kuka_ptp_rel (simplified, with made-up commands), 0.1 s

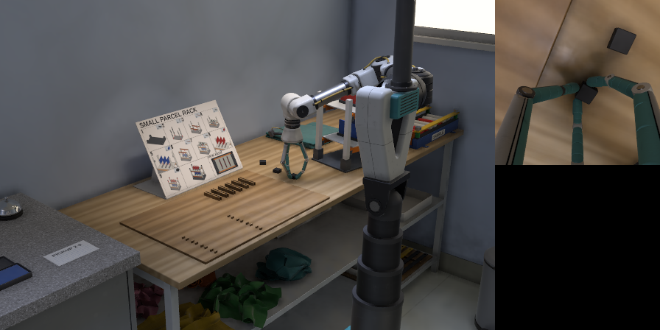R joints 88 54 -109 108 80 -70 152, 547 -281 14, 0 0 -100, -10 -100 0, 19, tips 0 -4 200, 20 11 199, -19 11 200. Torso joints 372. Base. Camera -790 1627 945, 59 -72 -36, -78 -63 0

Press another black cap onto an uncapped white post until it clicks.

GRIP(0.9)
